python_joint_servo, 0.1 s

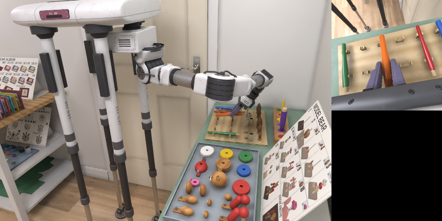R joints 31 90 -100 103 -60 93 -112, 582 167 70, -57 -1 -82, -4 100 1, 20. Torso joints 643. Base. Camera 685 -1002 615, -33 85 -41, 94 33 -6
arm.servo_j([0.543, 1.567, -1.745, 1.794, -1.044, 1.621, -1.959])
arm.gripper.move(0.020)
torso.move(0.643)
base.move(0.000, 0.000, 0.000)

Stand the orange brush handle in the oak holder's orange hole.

arm.servo_j([0.539, 1.638, -1.697, 1.847, -1.125, 1.566, -1.908])
arm.gripper.move(0.000)
